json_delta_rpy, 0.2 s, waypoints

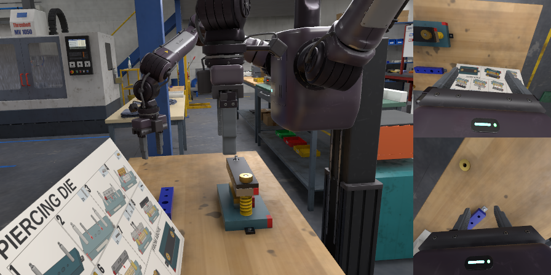R 528 -77 129, 0 0 -100, -67 -74 0, 54. L 337 408 296, 0 -1 -100, 3 100 -1, 110. Base. Camera 395 928 431, -5 -97 -25, -100 6 -4

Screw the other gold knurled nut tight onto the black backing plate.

{"right": {"position": {"x": 36.1, "y": -14.7, "z": -16.7}, "rotation": {"roll": 0.0, "pitch": -0.2, "yaw": 18.5}}, "left": {"position": {"x": 0.6, "y": -0.3, "z": 0.1}}, "base": {"forward": 0.1, "left": -0.1, "turn_left": 0.0}}
